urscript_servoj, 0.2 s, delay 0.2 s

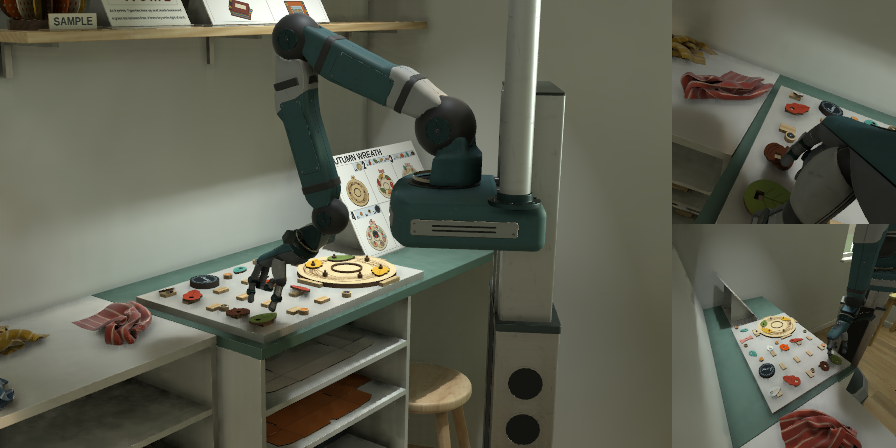R joints 16 56 141 -59 34, 428 -70 69, 24 28 -93, 74 -67 0, 37, tips 15 11 125, 15 83 126, 6 43 75. Torso joints 767. Base. Camera 65 1711 676, 11 -97 -24, -99 -12 0
servoj([0.2711, 0.9861, 2.4618, -1.0368, 0.5892])
rq_move(156)
set_thumb([0.015, 0.011, 0.125])
set_index([0.015, 0.083, 0.126])
set_middle([0.006, 0.043, 0.075])
set_torso([0.767])
set_base([0.000, 0.000, 0.0000])

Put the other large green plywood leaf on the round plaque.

servoj([0.2682, 1.1041, 2.3946, -1.0893, 0.5910])
rq_move(155)
set_index([0.016, 0.083, 0.126])
set_middle([0.006, 0.043, 0.074])
